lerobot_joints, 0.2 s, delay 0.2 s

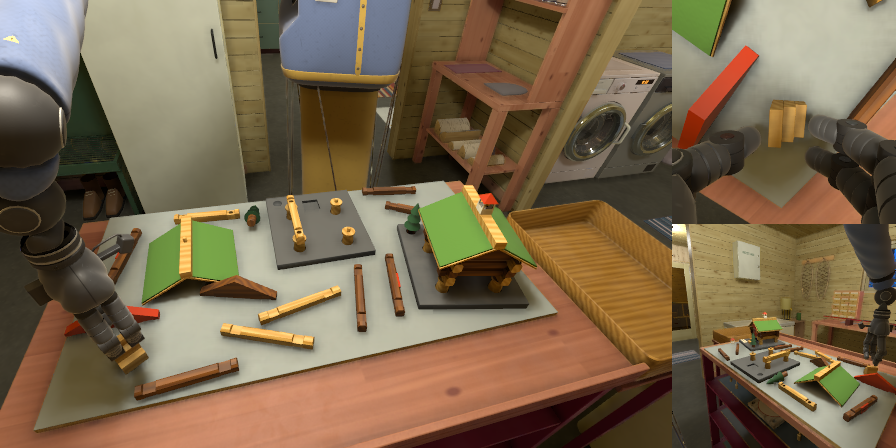R joints 95 27 -118 55 -70 19 69, 991 -356 102, -1 1 -100, 62 78 0, 40, tips 0 -32 176, 15 30 178, -15 30 178. Torso joints 815. Base. Camera 1296 -7 617, -76 1 -65, -2 100 5
{"j1.pos": 94.8, "j2.pos": 27.0, "j3.pos": -118.5, "j4.pos": 55.0, "j5.pos": -70.3, "j6.pos": 18.5, "j7.pos": 68.6, "grip.pos": 26, "thumb_x.pos": 0.0, "thumb_y.pos": -31.8, "thumb_z.pos": 176.3, "index_x.pos": 15.2, "index_y.pos": 30.4, "index_z.pos": 178.2, "middle_x.pos": -15.2, "middle_y.pos": 30.2, "middle_z.pos": 178.1, "t1.pos": 815.2, "forward.pos": 0.0, "left.pos": 0.0, "turn_left.pos": 0.0}

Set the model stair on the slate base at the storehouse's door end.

{"j1.pos": 92.6, "j2.pos": 26.8, "j3.pos": -118.2, "j4.pos": 54.3, "j5.pos": -68.4, "j6.pos": 17.0, "j7.pos": 68.4, "grip.pos": 25, "thumb_x.pos": 0.0, "thumb_y.pos": -29.9, "thumb_z.pos": 176.3, "index_x.pos": 15.2, "index_y.pos": 27.9, "index_z.pos": 178.2, "middle_x.pos": -15.2, "middle_y.pos": 27.8, "middle_z.pos": 178.0, "t1.pos": 815.3, "forward.pos": 0.0, "left.pos": 0.0, "turn_left.pos": 0.0}
